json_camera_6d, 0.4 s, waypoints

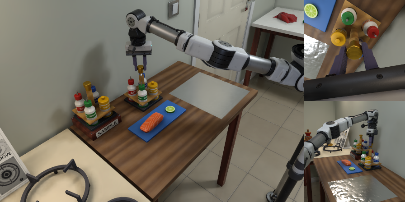R -52 -155 1087, 5 79 61, -100 2 6, 30. Base. Camera 735, -5 -79 -62
{"arm": {"position": [-0.052, -0.155, 1.087], "rotation": [-0.036, 0.612, -0.790, -0.998, 0.017, 0.059], "gripper": 0.030}, "base": [0.000, 0.000, 0.000]}

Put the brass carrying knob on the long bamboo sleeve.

{"arm": {"position": [-0.052, -0.147, 1.093], "rotation": [-0.036, 0.612, -0.790, -0.998, 0.018, 0.058], "gripper": 0.022}, "base": [0.000, 0.000, 0.000]}
